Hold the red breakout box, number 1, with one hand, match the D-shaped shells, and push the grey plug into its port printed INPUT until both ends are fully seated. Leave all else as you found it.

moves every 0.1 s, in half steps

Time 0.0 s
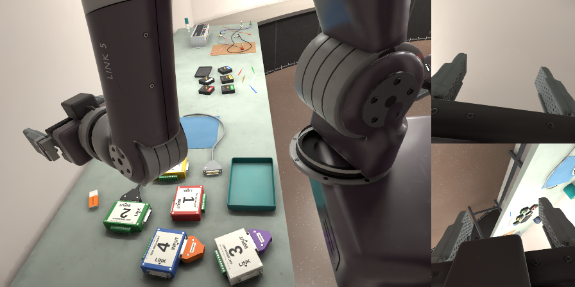C537 R589587398452576544413464466094e620477355 L429551345424518563437504423094e490475313

R503500500 L503498500
R499500499499502501500 L503502500497500500500
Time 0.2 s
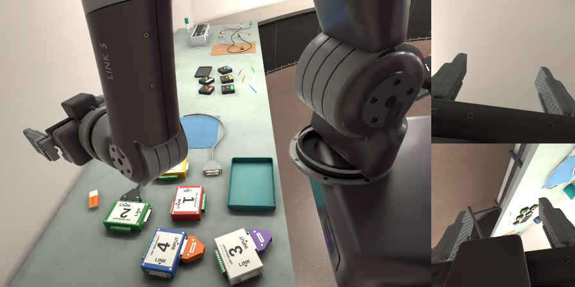C537 R589587398452576544413464466094e620477355 L429551345424518563437505422094e490475313

R494502497494506505492 L503508503493500498494
R486504497490512509500 L502520509489502497500
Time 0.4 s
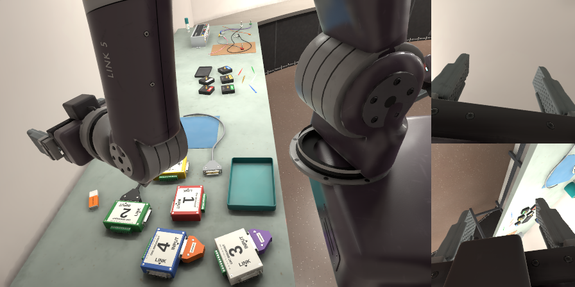C537 R588587398451576544413462469086e619477356 L430553345424520562437503422088e490475313

R478506493482518513500 L507532513480504494500
R466508490475524517500 L506546516471504492500
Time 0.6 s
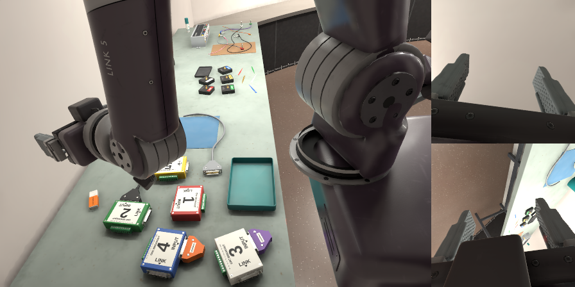C537 R585588397451576542413456478086e618478357 L430556347426526562436499423088e490475314

R458510487469530523500 L509558522464506490500
R454512485466534525500 L513568523461508487500
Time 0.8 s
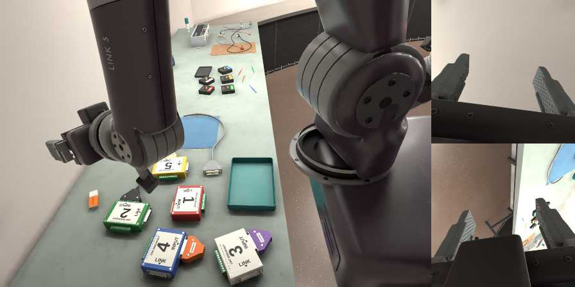C537 R580589396449577539415447493086e614478358 L430563349428537559434491425088e489475317

R454512482465536524500 L517572522457510485500
R454512480464536523500 L522572524455512484500
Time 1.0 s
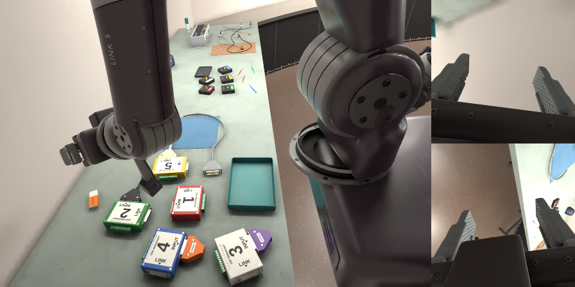C537 R573591393447577535423439518086e611479360 L432574352434553554429481432088e488476321

R453514475462536521500 L526570522457514483500
R454514474462536521500 L530568521457516483500
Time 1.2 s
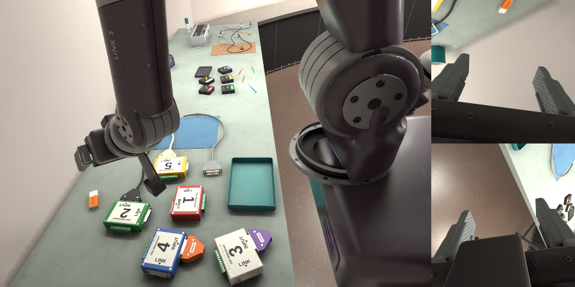C537 R569593391446578532429438533086e607481361 L434580354439563549425477438088e487477325

R454514474461536520500 L533566521457518483500
R455516471461536517500 L536564521458518481500
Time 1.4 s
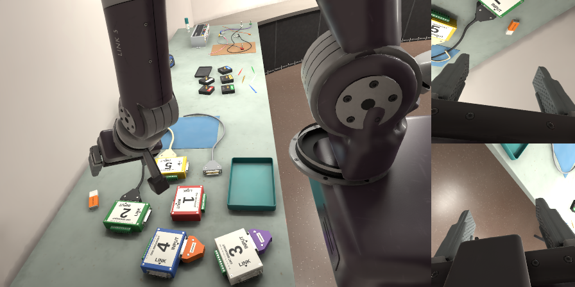C537 R562595388444579527443440556086e602482361 L438589357449576540418472450088e486478330

R455514468461536517500 L537562520460520480500
R456514467461536517500 L542558519464520479500
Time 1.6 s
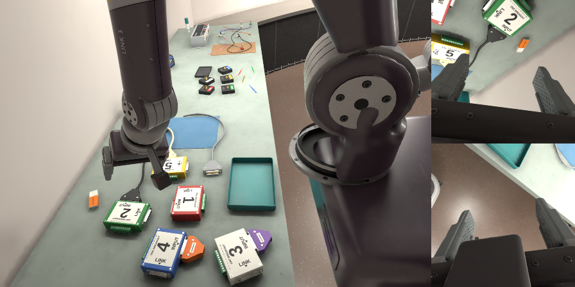C537 R558596385443579524452445568086e598483361 L441595359456584533414472458088e484480335

R459516464461536514500 L546556518464522479500
R459516461461536511500 L549554518464524476500
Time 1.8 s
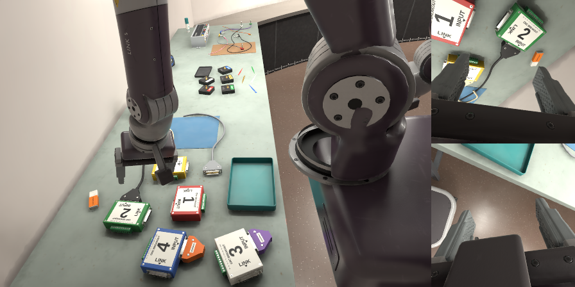C537 R552599380442580519469457585086e594485361 L447603362469592522407475473088e484483341

R459516461460538510500 L552550518466524474500
R461516460460538510500 L552544515469524475500
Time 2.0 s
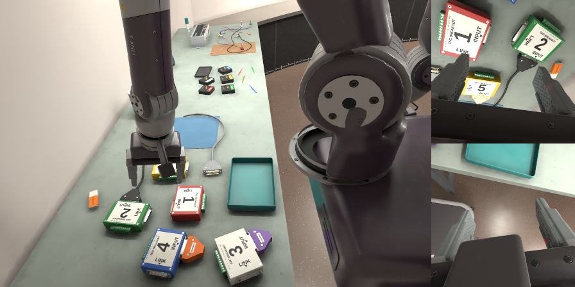C537 R547601376442580515483471594086e589486360 L453609364480597512403482484088e483486346

R464516457461536508500 L552540515470524476500
R469514460464532506500 L546536512475522479500e494530546
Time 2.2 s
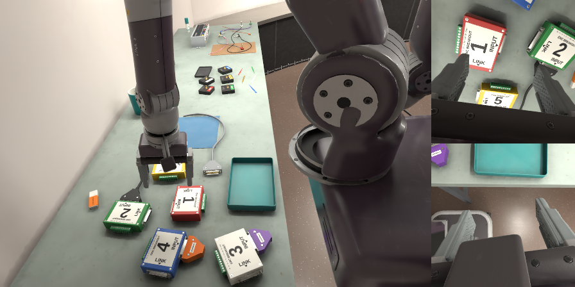C537 R543603371442581511497485599086e585488359 L458613366490599503401490495088e482489352

R476510468470526506500 L541528509481518482500
R483508475479520503500 L532518506488512487500
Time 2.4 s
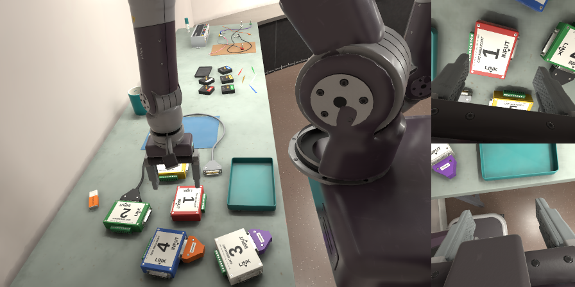C537 R541604368442581508507495600086e582489358 L462616367496600496400496502088e481492357

R489504483486512502500 L520510504492508491500
R496500490493506501500 L511504500496504496500
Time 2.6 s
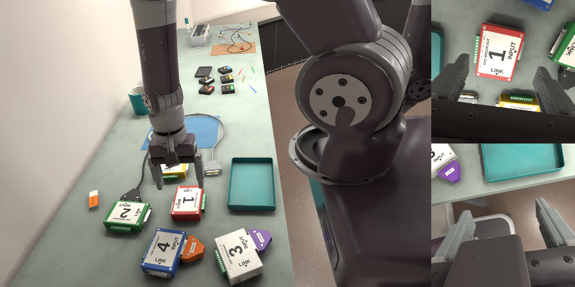C537 R539604366442581507511500599086e580489357 L463617367499600494400499504088e481493359

hold
R501500499
hold
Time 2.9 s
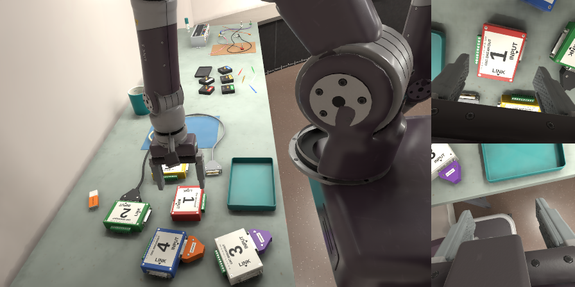C537 R539605366442581507511500599086e580490357 L464617367499600494400499504088e481494359

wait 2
R503498497
L503496497
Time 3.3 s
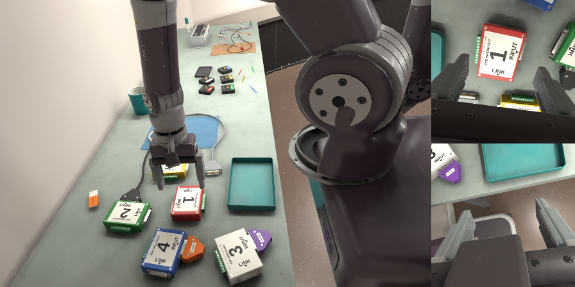C537 R539605366442581507511500599086e580490357 L464617367499600494400499504088e481494359

R503498497
hold
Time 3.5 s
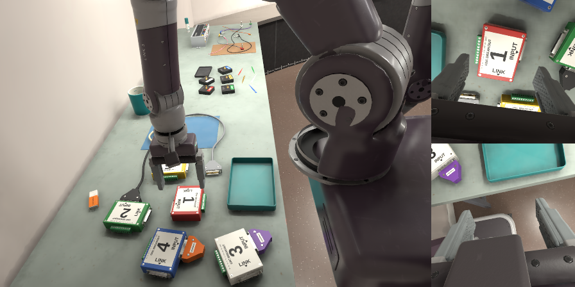C537 R539604366442581507511500599086e580490357 L464617367499600494400499504088e481493359

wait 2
L502504493
L502510487
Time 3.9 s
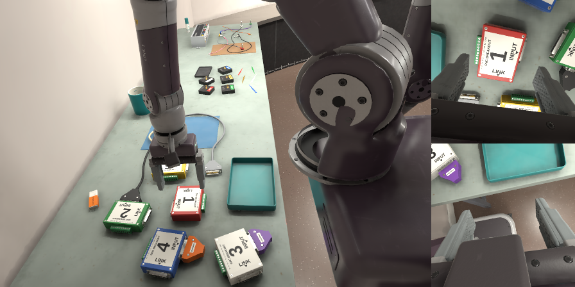C537 R539604366442581507511500599086e580490357 L464617367499600494400499504088e481494359

L502520479501502499500
L503530470
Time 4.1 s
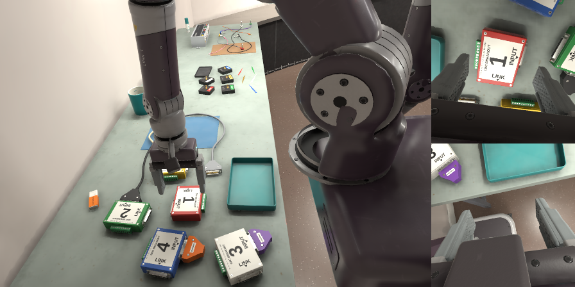C537 R539604366442581507511500599086e580490357 L464620364500600494400500505088e479495358

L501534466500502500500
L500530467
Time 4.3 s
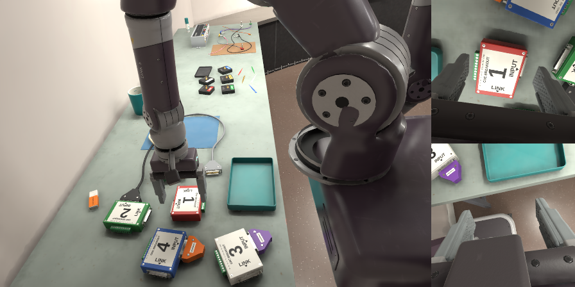C537 R539604366442581507511500599086e580490357 L464623362500600494400500505088e477499356

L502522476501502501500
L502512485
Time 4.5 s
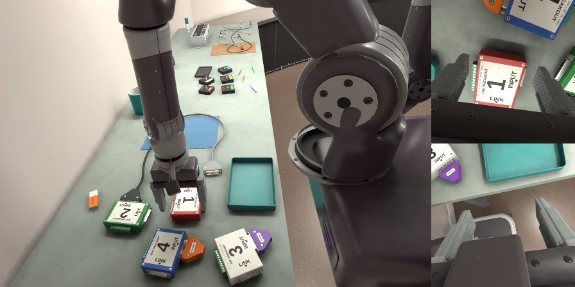C537 R539604366442581507511500599086e580490357 L464627358500600495400500506088e476501355

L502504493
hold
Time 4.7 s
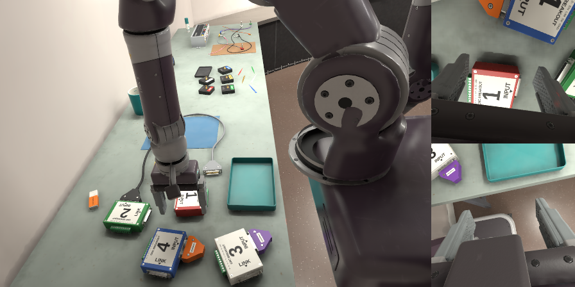C537 R539604366442581507511500599086e580490357 L464628357500600495400500506088e476502354

L501498499
hold
L503498500
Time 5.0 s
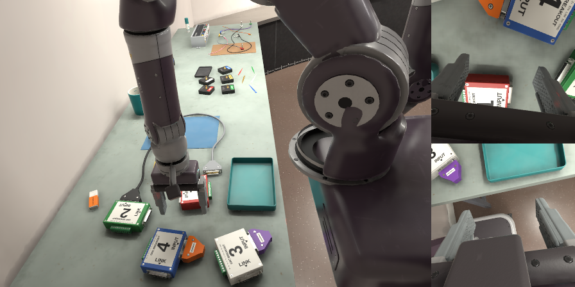C537 R539604366442581507511500599086e580490357 L464628357499600495400500506088e476502354

L507498507500498500500
L512498516500494500500
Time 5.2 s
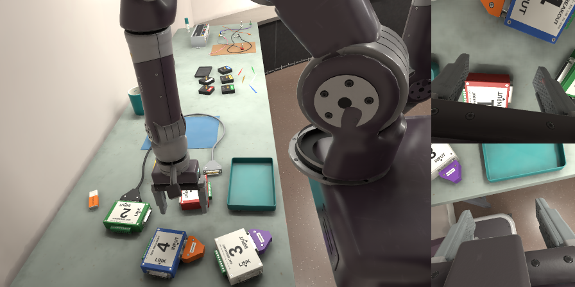C537 R539604366442581507511500599086e580490357 L464628358499600495400500506088e477502355

L520496528500488500500
L524496535500486500500
